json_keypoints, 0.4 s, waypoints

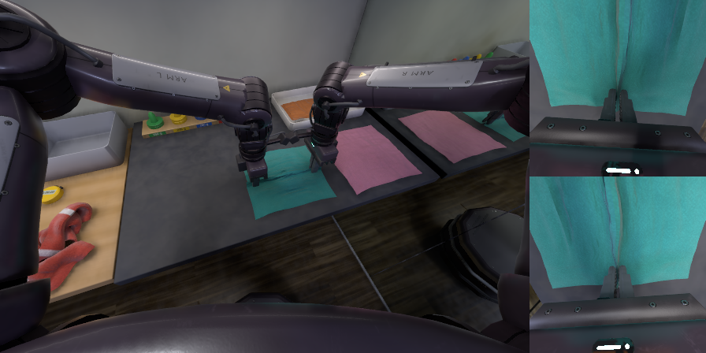R 537 -159 13, 0 -1 -100, 96 28 0, 4. L 483 30 13, 1 0 -100, -96 -28 -1, 6. Base. Head 0 52. Camera 129 -1 493, 61 0 -79, 0 -100 0
{"right": {"points": [536.9, -158.1, 133.4, 525.5, -162.1, 13.4, 548.5, -155.4, 13.4]}, "left": {"points": [482.3, 29.7, 133.5, 470.6, 26.3, 13.4, 495.3, 33.5, 13.6]}, "base": [0.0, 0.0, 0.000], "head": [0.001, 0.909]}

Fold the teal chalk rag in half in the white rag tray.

{"right": {"points": [537.5, -158.7, 130.6, 527.9, -162.0, 10.6, 547.1, -156.4, 10.6]}, "left": {"points": [482.6, 30.2, 129.9, 473.2, 27.6, 9.9, 492.8, 33.4, 10.0]}, "head": [-0.001, 0.908]}
